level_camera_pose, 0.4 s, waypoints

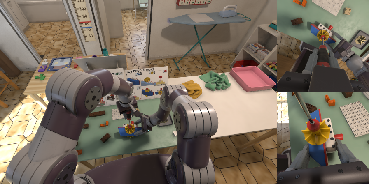R -13 830 370, -67 74 0, -1 -1 100, 69. L -55 627 358, 2 100 -1, 91 -1 42, 30. Base. Camera 900, 0 77 64, 100 0 0
R497708343433574500499499600069 L486657339502600499591499542030 B500500500

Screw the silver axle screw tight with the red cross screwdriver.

R497707343433574500499499600060 L486658339501600499588499452021
